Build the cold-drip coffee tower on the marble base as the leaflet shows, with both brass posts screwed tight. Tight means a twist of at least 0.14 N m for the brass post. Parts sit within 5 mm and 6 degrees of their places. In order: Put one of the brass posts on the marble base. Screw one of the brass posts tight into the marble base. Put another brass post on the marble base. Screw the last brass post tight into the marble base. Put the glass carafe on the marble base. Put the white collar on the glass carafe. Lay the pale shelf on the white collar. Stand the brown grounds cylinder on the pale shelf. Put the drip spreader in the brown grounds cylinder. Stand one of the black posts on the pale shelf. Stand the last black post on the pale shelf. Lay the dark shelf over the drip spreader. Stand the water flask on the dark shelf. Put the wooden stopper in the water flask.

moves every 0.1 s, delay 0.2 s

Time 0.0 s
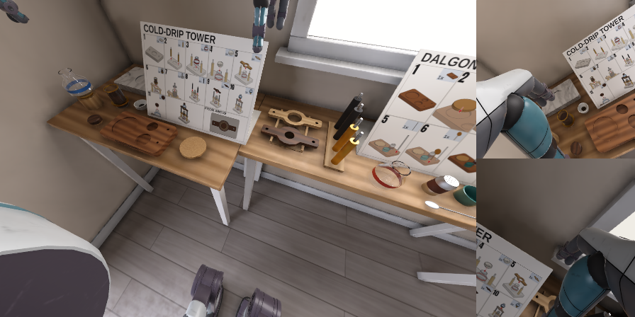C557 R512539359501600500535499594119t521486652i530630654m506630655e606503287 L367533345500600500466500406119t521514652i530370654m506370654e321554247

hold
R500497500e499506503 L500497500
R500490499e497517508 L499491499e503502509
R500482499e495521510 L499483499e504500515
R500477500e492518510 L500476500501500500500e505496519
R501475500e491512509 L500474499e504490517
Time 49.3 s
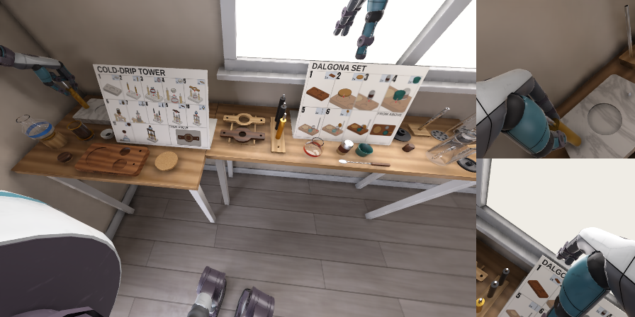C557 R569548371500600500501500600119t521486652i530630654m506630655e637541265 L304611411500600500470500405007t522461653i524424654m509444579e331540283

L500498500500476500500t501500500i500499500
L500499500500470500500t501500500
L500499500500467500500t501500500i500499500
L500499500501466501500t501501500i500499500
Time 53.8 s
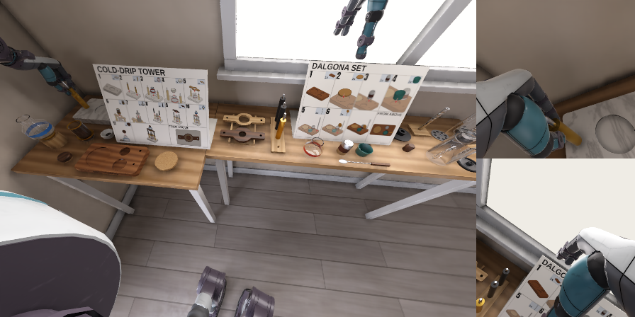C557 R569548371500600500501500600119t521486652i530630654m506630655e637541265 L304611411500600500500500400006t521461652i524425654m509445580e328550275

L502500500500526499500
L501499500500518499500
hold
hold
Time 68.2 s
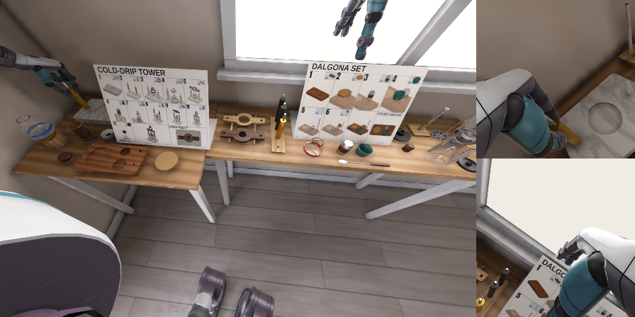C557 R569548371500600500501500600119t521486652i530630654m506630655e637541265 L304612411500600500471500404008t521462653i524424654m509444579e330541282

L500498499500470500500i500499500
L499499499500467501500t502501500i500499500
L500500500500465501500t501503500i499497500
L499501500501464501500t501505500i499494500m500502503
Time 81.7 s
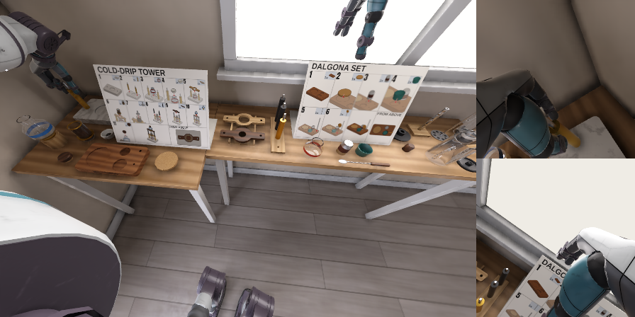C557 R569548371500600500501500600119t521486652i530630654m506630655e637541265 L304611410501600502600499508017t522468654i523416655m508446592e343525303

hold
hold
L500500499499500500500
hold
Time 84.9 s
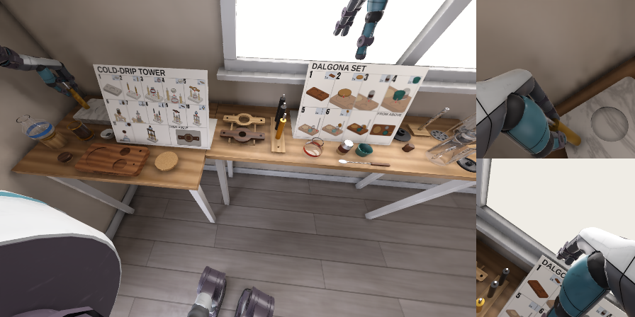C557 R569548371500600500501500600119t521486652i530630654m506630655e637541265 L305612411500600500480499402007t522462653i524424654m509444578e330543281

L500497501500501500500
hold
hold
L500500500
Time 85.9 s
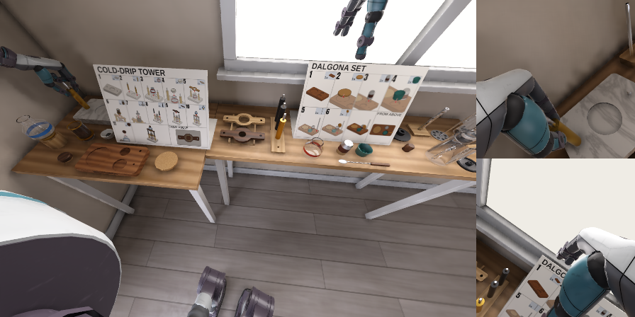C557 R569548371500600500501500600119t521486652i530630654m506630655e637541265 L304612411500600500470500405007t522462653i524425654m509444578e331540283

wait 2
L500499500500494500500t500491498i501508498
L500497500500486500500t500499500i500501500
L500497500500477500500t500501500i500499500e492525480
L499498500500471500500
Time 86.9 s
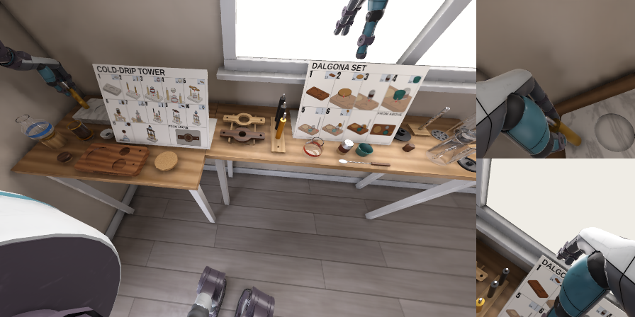C557 R569547371500600500501500600119t521486652i530630654m506630655e637541266 L304611411501600499522499403011t521464653i524422655m509444578e327550274

L500501500500465501500t500504500m500501505e502490506
L501501500500462501500t499500500m500501510
L502500500500459501500i500499500m500500506
L501503498499456501500m500500504
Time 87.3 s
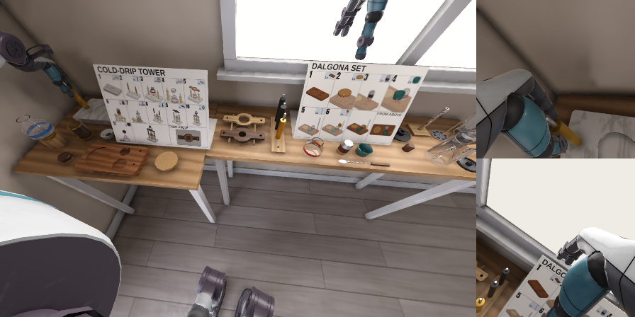C557 R569548372500600500501500600119t521486652i530630654m506630655e637541265 L304612411501600501567500425018t522469653i523416655m509446584e328548276

L501501499498452500500m500500503e520456546
L501501499498448500500m500500503
L502501499498446501500e541459565
L503500500498450501500m500500503
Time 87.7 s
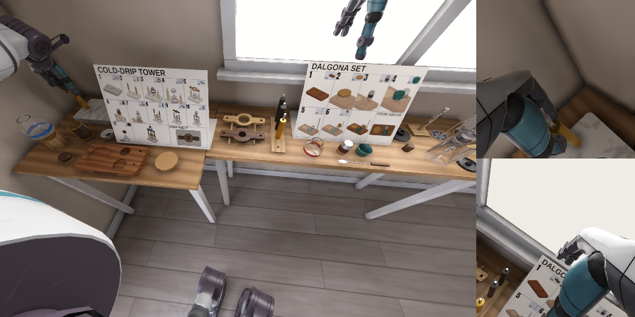C557 R569548371500600500501500600119t521486652i530630654m506630655e637541266 L304611410501600501599499483017t521468653i523416655m509446590e335532292

L503501500498467501500
L502501500
L500500499498498500500
hold
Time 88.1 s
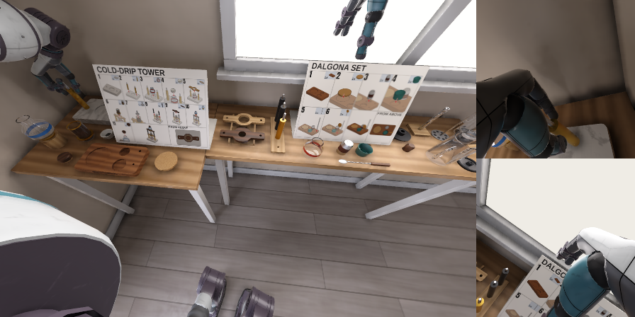C557 R569548371500600500501500600119t521486652i530630654m506630655e636541265 L304611410500600501595500530017t521468653i523416655m509446593e347524308

hold
L501500500t500498500i500502500
Lt500495500i500505500
Lt500495500
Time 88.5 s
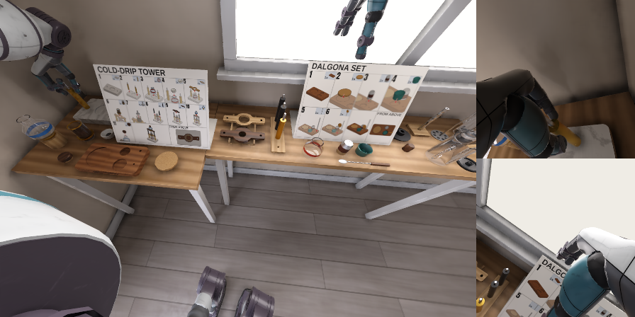C557 R569548371500600500501500600119t521486652i530630654m506630655e637541265 L304611410500600500595500530015t521467653i523417655m509446593e347524309

Lt500495500i500505500
Lt500496500i501505500
Lt500501500i501505500
Li501506500
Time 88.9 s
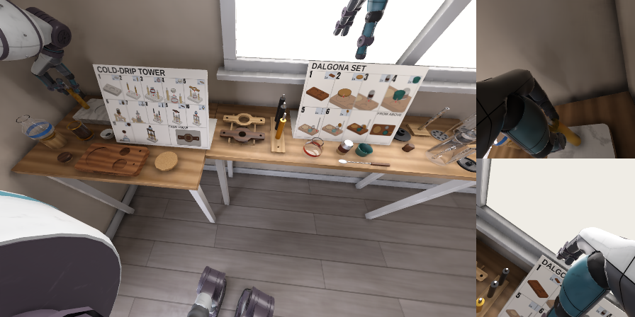C557 R569548371500600500501500600119t521486652i530630654m506630655e637541265 L304611410500600500595500530009t521463654i523422655m509446593e347524309

Lt501492498i501507498m500500499
Lt502480494i503516494m500500497
Lt503470490i504524490m500501496
L500500500500501500500t503470490i504525490m500500496
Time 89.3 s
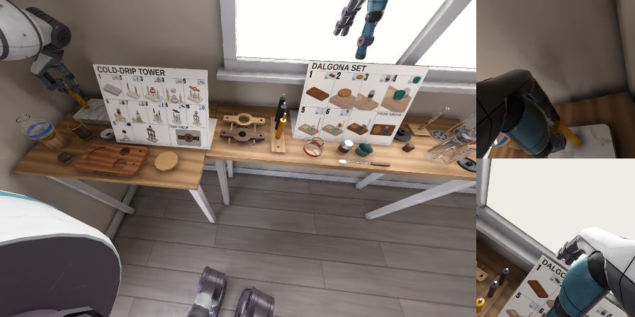C557 R569548371500600500501500600119t521486652i530630654m506630655e637541265 L304611410500600500595500530007t522463653i524425655m509446592e347524309

L500499499500507500500i504525490m500500496
L499499498500517500500m500500496
L498499499500534500500m500500496
L498498499500546500500m500500496
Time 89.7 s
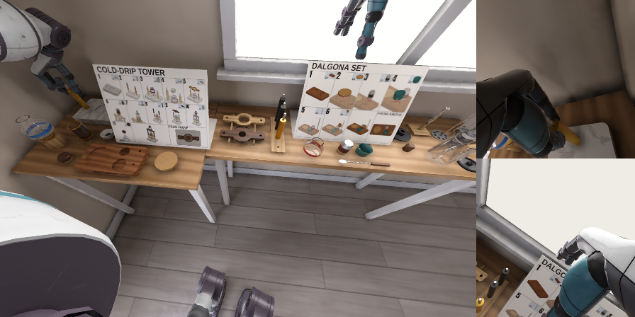C557 R569548371500600500501500600119t521486652i530630654m506630655e636541265 L304612409500600499598500519006t521461653i524425655m509446587e344525305

L499498499501544500500
L499498500501536499500m500500496
L499498500501531499500
L499498500501529499500
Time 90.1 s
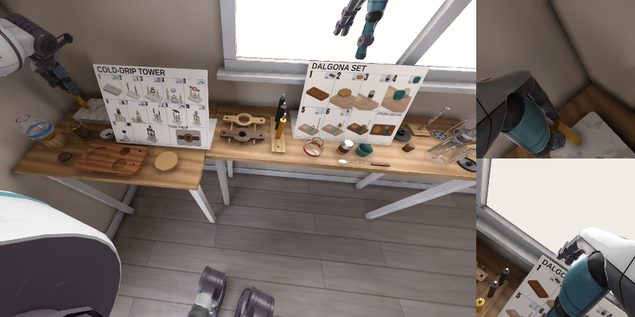C557 R569548371500600500501500600119t521486652i530630654m506630655e637541265 L304612410500600498591500458006t522462653i525425655m509446582e332536286

L499498500501529500500m500499498e490526475
L499498500501529499500
L499497500501530499500
L499497500501530499500
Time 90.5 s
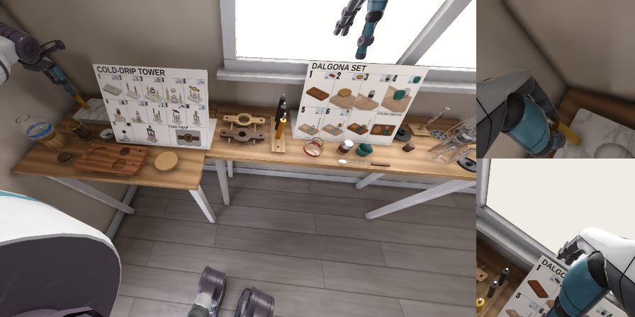C557 R569548371500600500501500600119t521486652i530630654m506630655e637541265 L304612410499600498570499429006t521461653i525425655m509445579e328546277

L500497500501529499500
L500497500501529499500
L500497500501530499500
L500497500500530499500
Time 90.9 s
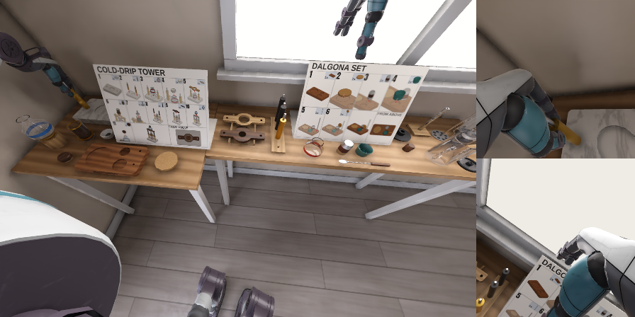C557 R569548371500600500501500600119t521486652i530630654m506630655e637541265 L304612410499600499535499406006t521461653i524425655m509445579e327551273

L501498500500529499500
L501498500500529499500
L501498500500528499500
L502498500500526499500
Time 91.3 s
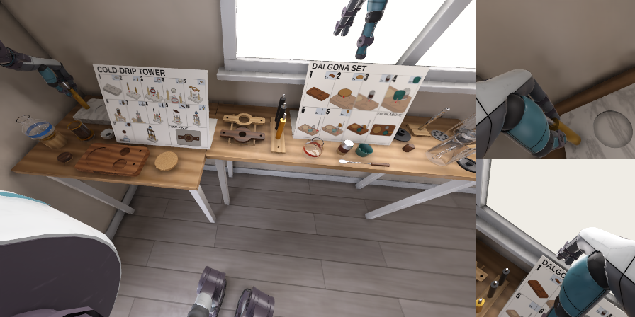C557 R569548371500600500501500600119t521486652i530630654m506630655e637541265 L305612411499600499495499400006t523461653i524424655m509445579e328549277

L502497500500518499500
hold
L502497499
L502497499500500500500
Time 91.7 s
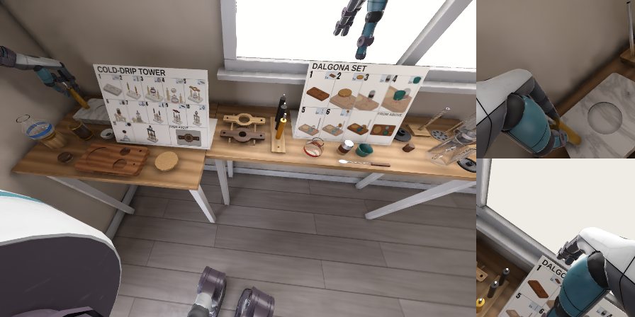C557 R569548371500600500501500600119t521486652i530630654m506630655e637541265 L304612411500600499470499405006t525461653i524424655m509445579e331539283

Lt499473490i505527489m500499499
hold
L501499500500500500500
hold
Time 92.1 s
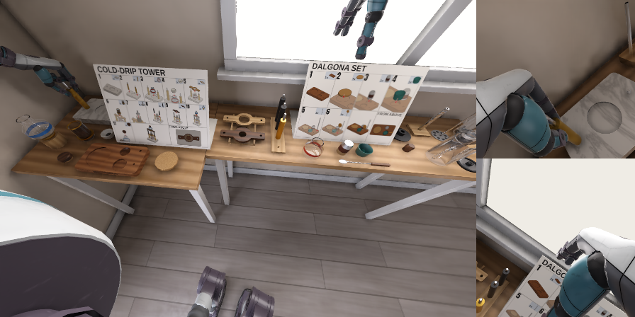C557 R569548371500600500501500600119t521486652i530630654m506630655e637541265 L304612411499600500470499405006t525461653i524424655m509444578e331540283

hold
Lt497473490
L500500500500500500500
hold
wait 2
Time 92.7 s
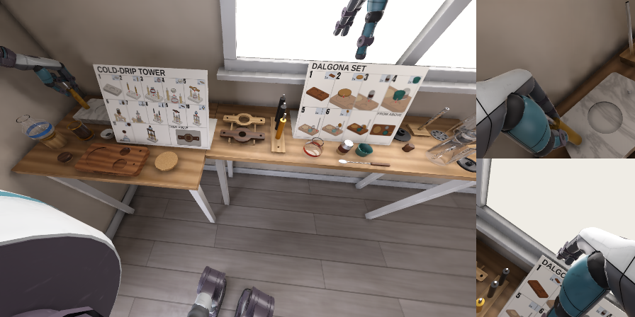C557 R569548371500600500501500600119t521486652i530630654m506630655e637541265 L304612411499600500470500404006t525461653i524424655m509444578e331540283

hold
L502499499500494499500t497486496i502514495
L502498499499487499500t499500500i500501500
L502498499499478500500t500501500i500499500
L501498499500471500500
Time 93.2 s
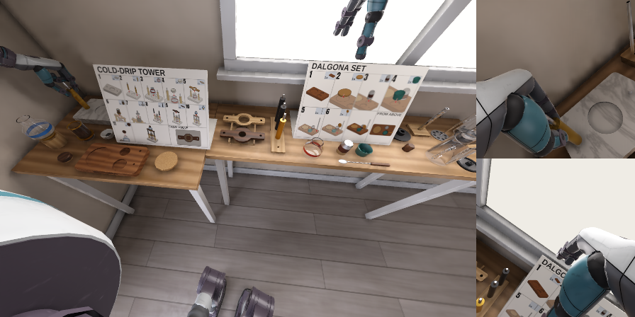C557 R569548371500600500501500600119t521486652i530630654m506630655e637541265 L304612411500600500476500403007t524461653i523423655m509444578e329544280

L500498499501467501500t502500500
L499498500501465501500t501501500i500500499
L499499500500464501500t501505500i500496500m500500501
L499500499500463501500t499507499i499493499m500500502e501505500
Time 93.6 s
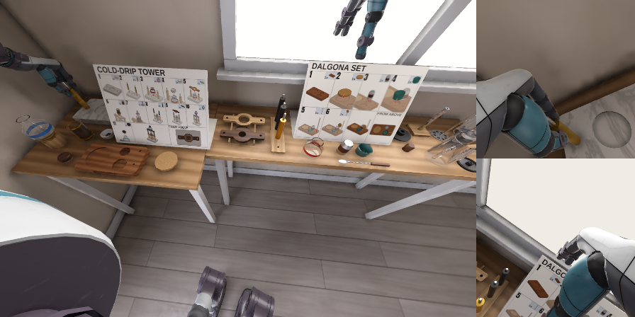C557 R569548371500600500501500600119t521486652i530630654m506630655e637541265 L304612410500600499516499401010t525463654i524421655m509444578e328553274

L499500500500461501500t497505500m500502509
L499500500500460501500t497502500i499497500m500501510
L500500500500458501500m500502509
L501500499500455501500t499499500i500501501m500500506
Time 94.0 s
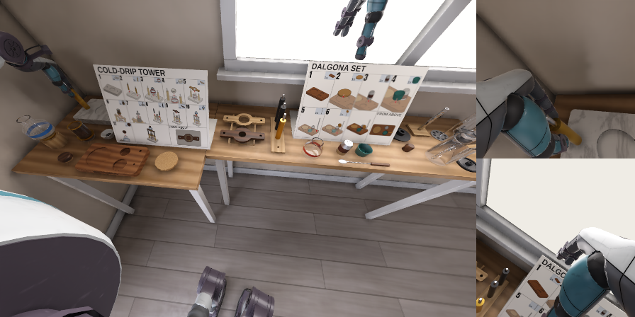C557 R569548371500600500501500600119t521486652i530630654m506630655e637541265 L304612410501600500564499423018t523469653i523415654m509446584e328551276

L501500499499453502500t499499500i500501500m500500503e521438547
L501500499498455502500m500499503
L502501500499467501500
L502499501499484501500
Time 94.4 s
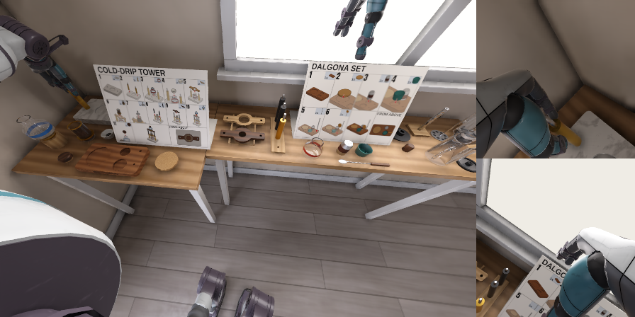C557 R569548371500600500501500600119t521486652i530630654m506630655e637541266 L304612410501600500596499473017t522468653i523415655m509446591e335530292

hold
hold
hold
hold
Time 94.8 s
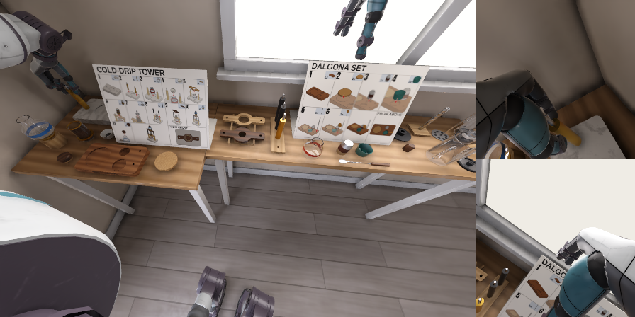C557 R569548371500600500501500600119t521486652i530630654m506630655e637541265 L304612410500600500600500496017t521468653i523416655m509446593e339526297

Lt500497500i500503500
Lt500495500i501505500
Lt500495500
Lt500495500i501505500
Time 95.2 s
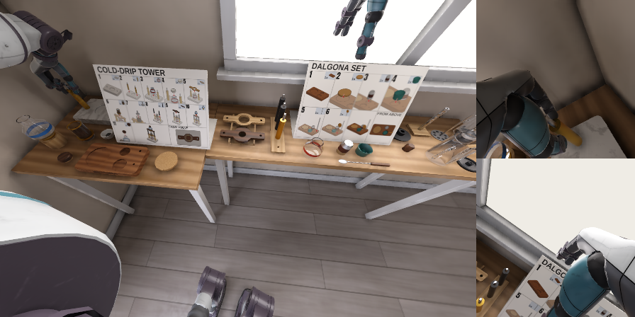C557 R569548371500600500501500600119t521486652i530630654m506630655e637541265 L304612410500600499600500495015t522467653i523417655m509446593e339525297

Lt499500500i500505500
hold
Lt500501499i500505500
Lt500494499i500503499
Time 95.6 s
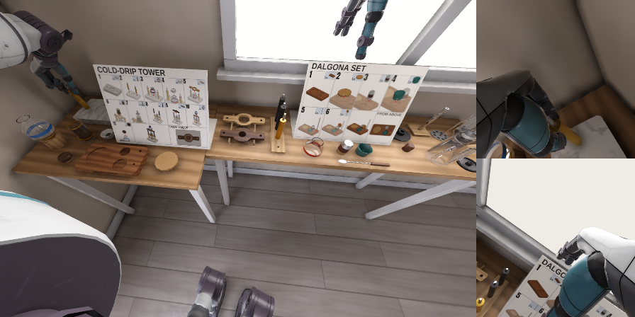C557 R569548371500600500501500600119t521486652i530630654m506630655e637541265 L304611410500600499600500495010t521464654i524423655m509446593e339525297

Lt502483496i502512496m500500497
Lt503473492i504521492m500501496
L500500500500503500500t503471490i504525490
L500500501500509500500t503471490i504526490m500500496
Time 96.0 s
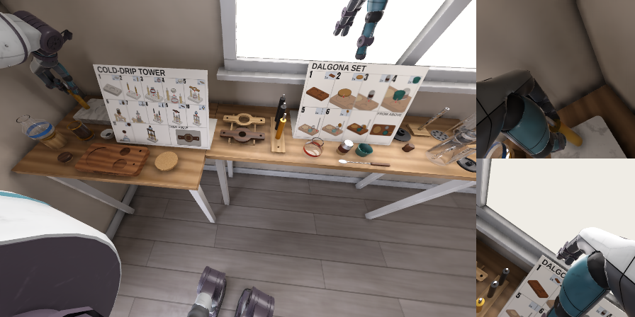C557 R569548371500600500501500600119t521486652i530630654m506630655e637541265 L304612410500600499600500495007t521462653i524425655m509446590e339526297

L499500501500515500500m500500496
L499499501501520500500m500500496
L499499501501522500500m500500496
L499499502501523500500
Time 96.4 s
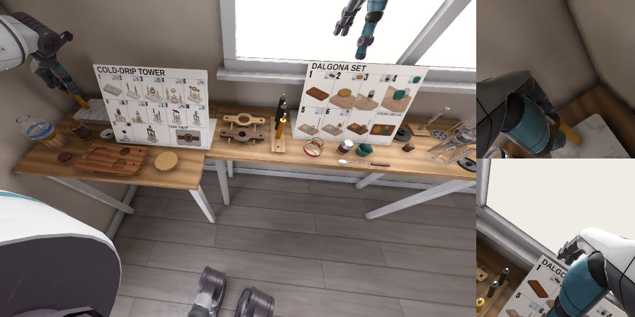C557 R569548371500600500501500600119t521486652i530630654m506630655e637541265 L304612410500600499597500477006t524461653i524425655m509446586e335530291

L499499502501522500500t498472490i505526489m500500496
L500500500500499500500
Lt496472490m500499497
hold
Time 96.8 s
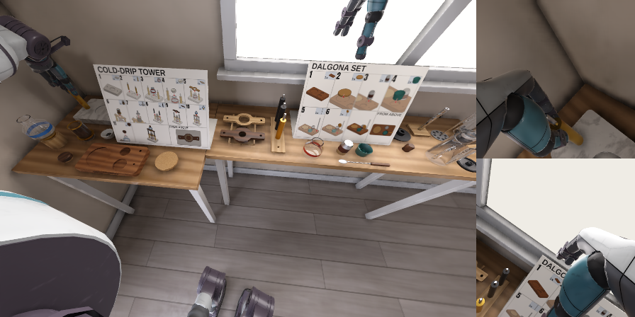C557 R569548371500600500501500600119t521486652i530630654m506630655e637541266 L304612410500600499589500454005t527461653i524426655m509446582e331539284

L501500501
Lm500499499
hold
L500500502500503500500
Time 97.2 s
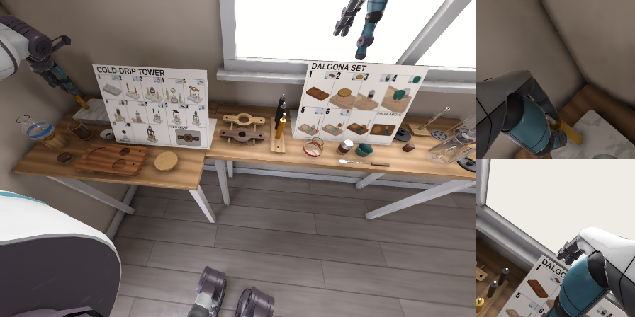C557 R569548371500600500501500600119t521486652i530630654m506630655e637541265 L304612409499600499593500463006t524461653i524425655m509445580e332536286

L499499503501507499500
L499499503502510499500
L499499503501511499500
L499499503501508500500
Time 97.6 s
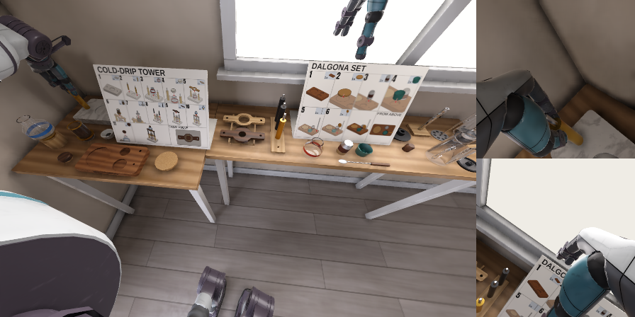C557 R569548371500600500501500600119t521486652i530630654m506630655e636541265 L304612410500600499591500458006t525461653i524425655m509444579e330539284

Lt496472490
hold
hold
L500501501500500500500
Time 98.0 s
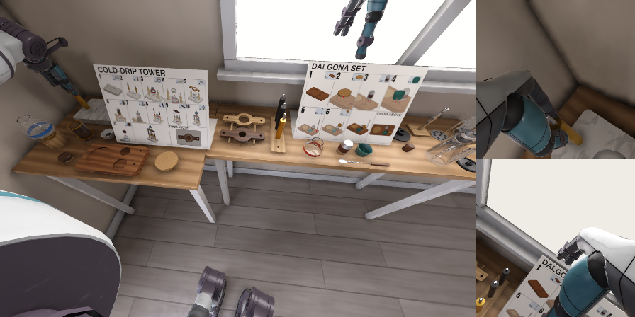C557 R569548371500600500501500600119t521486652i530630654m506630655e637541266 L304612410500600500587500451007t526462653i524426654m509444579e330542282

Lt494472490i505526489
hold
hold
hold
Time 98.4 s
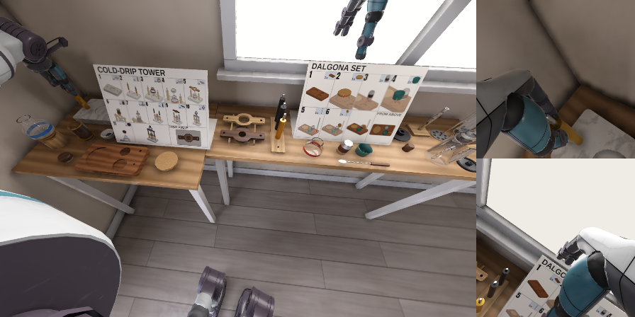C557 R569548371500600500501500600119t521486652i530630654m506630655e637541266 L304612410500600499588500452006t526461653i526425655m509444579e330542282

hold
Lt495483495i501516494
Lt499497499i500503499
Lt500501500i500499500
hold
Lt501500500i501500500
Lt501500500i501500500
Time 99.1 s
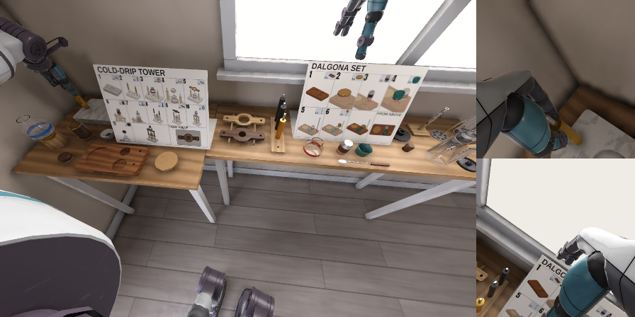C557 R569548371500600500501500600119t521486652i530630654m506630655e637541265 L304612410500600500587500452010t524464654i525423655m509444579e330542282

Lt501503500i500496500
Lt499507499i498491499m500501506
Lt498509499i497490499m500502509
Lt497505500i497493500m500502509
Li498498500m500500507
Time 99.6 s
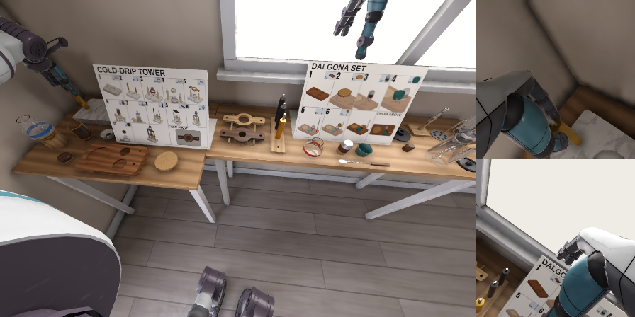C557 R569548371500600500501500600119t521486652i530630654m506630655e637541265 L304612410500600500587500451019t524470653i524416654m509445584e330542282

Lt498499500m500500505
L500496500
L500487501500501500500
L500476502m499500501
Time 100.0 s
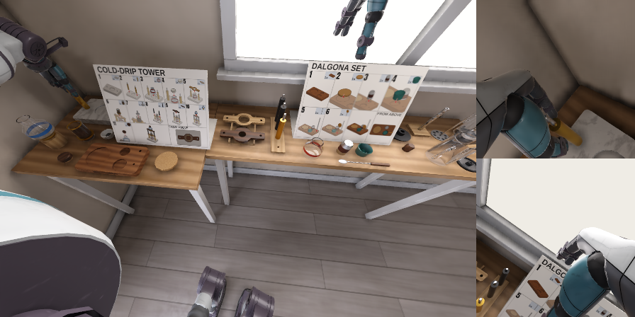C557 R569548371500600500501500600119t521486652i530630654m506630655e637541265 L304612410500600500587500451022t522471653i522413654m509446591e330542282

L500466501
L501457499500501500500
L504450496500502500500
L511449491500506500500
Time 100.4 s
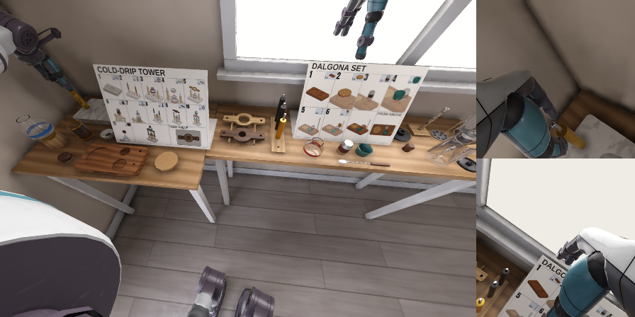C557 R569548371500600500501500600119t521486652i530630654m506630655e637541265 L304601410500600500587500450021t522471653i522413654m508446592e330543281

L521455483500512500500
L530468474499517500500e496537479
L537483467499518500500e497542475
L543494464499518500500e499542474
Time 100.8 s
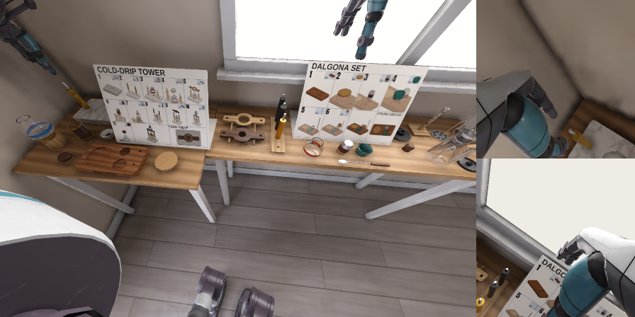C557 R569548371500600500501500600119t521486652i530630654m506630655e637541265 L312581404500600501578500438021t522471653i522413654m508446592e328554275

L547501466499518500500e501539476
L549504469499517500500e502532479
L552507472498516499500e502525482
L554506476498516499500e502519486
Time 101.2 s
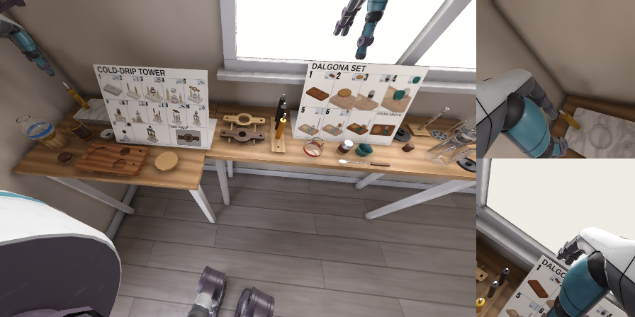C557 R569548371500600500501500600119t521486652i530630654m506630655e637541265 L330579391499600501561502421021t522471653i522413654m508446592e328570265

L556506479499516499500e502513490
L556506482499515499500
L557506485499514499500
L558507487499513499500
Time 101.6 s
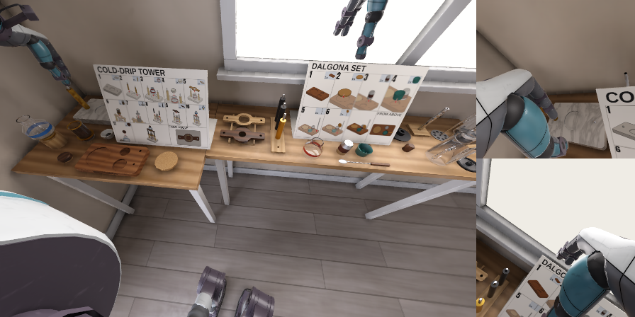C557 R569548371500600500501500600119t521486652i530630654m506630655e637541265 L350581382499600501545502411021t522471653i522413654m508446592e329577260

L559507489499514499500
L559506489499515499500
L559506489499516498500e499491507
L558506489499515498500
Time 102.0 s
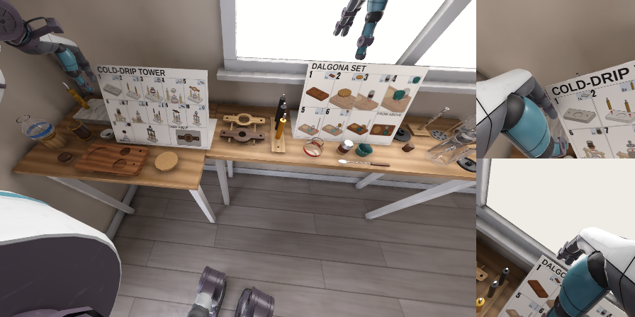C557 R569548371500600500501500600119t521486652i530630654m506630655e637541265 L373583378499600501527501404021t522471653i522413654m508446592e330577261

L558506489499515499500
L559506489499515499500
L559506489500515499500
L559506489500515499500
